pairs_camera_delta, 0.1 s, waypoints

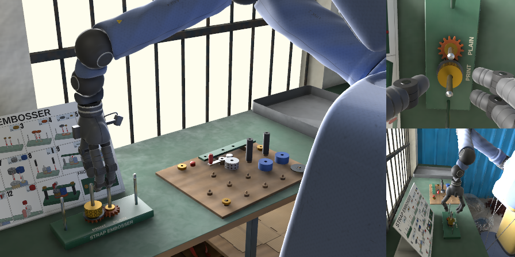R -251 125 1246, 0 92 40, 57 33 -76, 52, tips 0 -38 177, 15 36 178, -15 36 178. Camera 1581, 0 -92 -40

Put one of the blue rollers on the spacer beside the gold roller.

position x=+73 y=-22 z=+39 rotation rx=-0.2 ry=+4.1 rz=+1.1 grip=+1 thumb thumb_x=+0 thumb_y=-1 thumb_z=+0 index index_x=+0 index_y=+1 index_z=+0 middle middle_x=+0 middle_y=+1 middle_z=+0
